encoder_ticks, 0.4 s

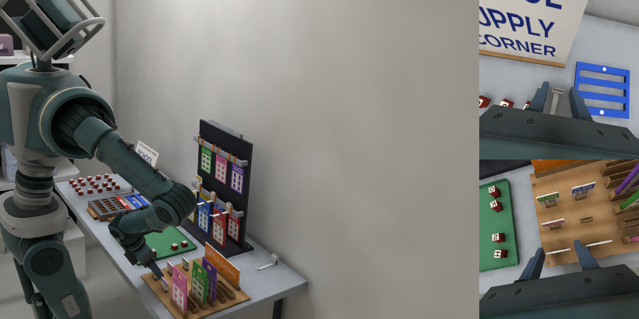R joints 47 50 -123 121 -9 -69 114, 266 -208 35, 50 0 -86, 0 -100 0, 57. L joints 66 65 -119 78 -126 11 -134, 470 459 49, 50 -3 -87, -7 -100 0, 40. Torso joints 485. Base. Camera -289 -1354 866, 56 76 -34, 82 -57 7
2582,2620,653,3421,1942,1259,3340,57,2798,2785,700,2939,611,2178,520,40,485,0,0,2048

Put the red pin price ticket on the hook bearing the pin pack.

2578,2611,650,3402,1939,1268,3349,57,2797,2784,700,2937,611,2177,520,40,486,0,0,2048
